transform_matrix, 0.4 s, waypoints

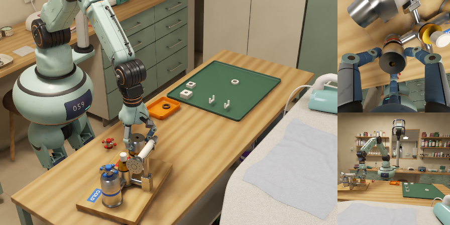R 532 -158 128, 0 0 -100, -74 -68 0, 52, tips 0 -36 146, 30 16 146, -28 16 145. Base. Camera 1333 -1040 996, -51 67 -54, 81 59 -2
matrix: 0.676 -0.737 0.002 0.532 -0.737 -0.676 0.000 -0.158 0.001 -0.002 -1.000 0.128; gripper: 0.052; thumb: 0.000 -0.036 0.146; index: 0.030 0.016 0.146; middle: -0.028 0.016 0.145
base: 0.000 0.000 0.000

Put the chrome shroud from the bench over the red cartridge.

matrix: 0.676 -0.737 0.000 0.532 -0.737 -0.676 0.000 -0.158 0.000 0.000 -1.000 0.123; gripper: 0.037; thumb: 0.000 -0.025 0.143; index: 0.019 0.007 0.142; middle: -0.018 0.009 0.142
